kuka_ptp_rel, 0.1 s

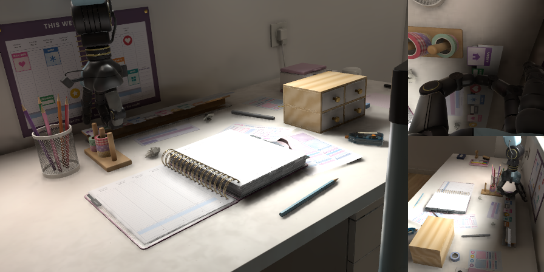R joints 5 81 -11 79 31 23 -22, 749 -163 39, 1 0 -100, 97 -24 1, 0, tips 0 -14 157, 30 106 171, 0 7 159, -30 108 170. Torso joints 801. Base. Camera -101 385 361, 65 -68 -36, -74 -66 -9

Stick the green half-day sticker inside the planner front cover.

PTP_REL {A1 -0.05, A2 -0.57, A3 0.00, A4 0.56, A5 -0.07, A6 0.01, A7 0.00}
GRIP(0.5)
SET_thumb({thumb_x 0.0, thumb_y 0.9, thumb_z -0.6})
